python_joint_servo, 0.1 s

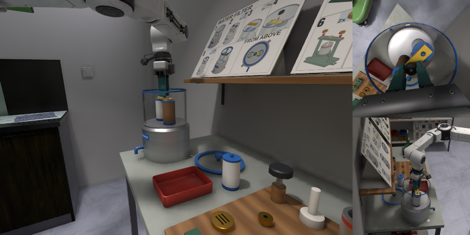R joints 43 86 -92 82 -94 87 -95, 863 5 266, 0 0 -100, 71 70 0, 28. Torso joints 518. Camera 522 -630 321, 52 83 -22, 84 -53 -3
arm.servo_j([0.752, 1.494, -1.611, 1.434, -1.640, 1.518, -1.667])
arm.gripper.move(0.028)
torso.move(0.518)

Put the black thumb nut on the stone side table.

arm.servo_j([0.748, 1.506, -1.624, 1.428, -1.625, 1.508, -2.162])
arm.gripper.move(0.000)
